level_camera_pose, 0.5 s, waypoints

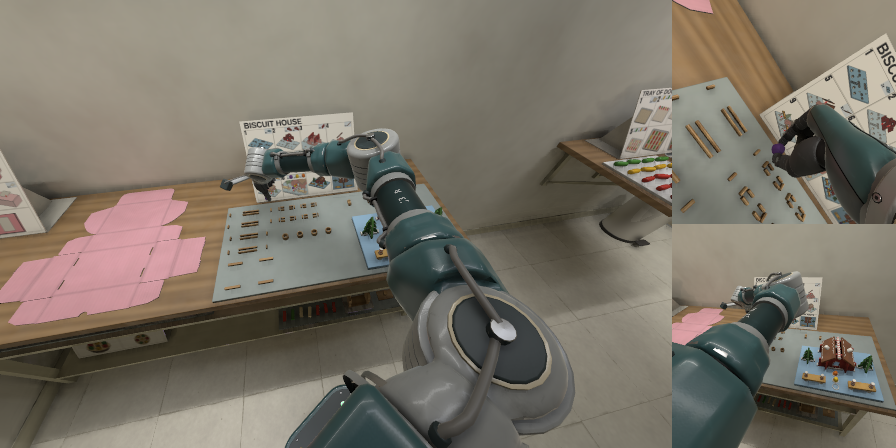R -246 537 603, 12 99 8, -52 -1 85, 3, tips 15 35 125, 15 63 126, 7 43 67, -10 41 60, -22 40 54. Base. Head -43 49. Camera 631, 0 75 66, 100 0 0
R439634401512599508448499585003t500500500i500500500m500500500r500500500l500500500 B500500500 E500500

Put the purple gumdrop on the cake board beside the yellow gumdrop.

R468630388514599502479500598000t501509497i501491497m500501498r500501498
